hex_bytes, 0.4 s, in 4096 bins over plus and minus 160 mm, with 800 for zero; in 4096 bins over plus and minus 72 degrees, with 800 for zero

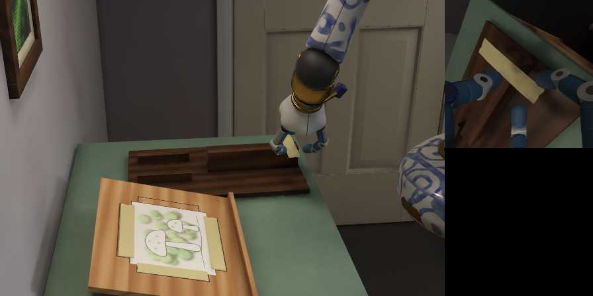R 142 586 1253, -7 82 57, 9 57 -82, 40, tips 0 -28 147, 24 14 146, -24 14 146. Camera 1472, 0 43 90, 100 1 0

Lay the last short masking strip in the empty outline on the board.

8008238EC800800800C218008337F47D17E67F68307E37F7
